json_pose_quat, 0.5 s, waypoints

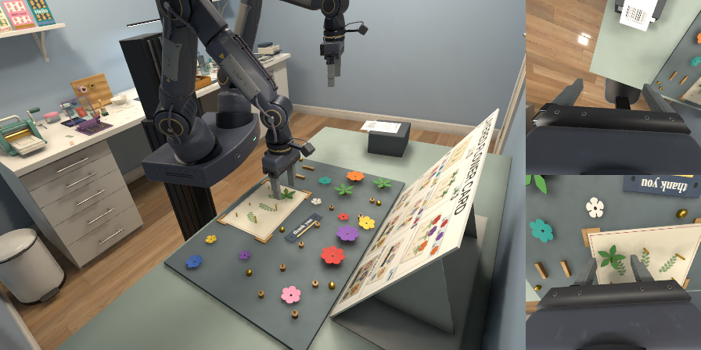R 405 -253 42, 0 0 -100, -28 -96 0, 62. L 469 162 228, 0 0 -100, 0 -100 0, 110. Base. Camera 653 -888 522, -37 76 -53, 92 36 -13
{"right": {"position": [0.405, -0.253, 0.042], "rotation": [0.001, 0.990, -0.139, 0.000], "gripper": 0.062}, "left": {"position": [0.469, 0.162, 0.228], "rotation": [0.001, -1.000, 0.000, 0.001], "gripper": 0.110}, "base": [0.000, 0.000, 0.000]}

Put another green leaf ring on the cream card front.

{"right": {"position": [0.478, -0.232, 0.073], "rotation": [0.001, 0.990, -0.144, 0.001]}, "left": {"rotation": [0.001, -1.000, 0.000, 0.000]}}
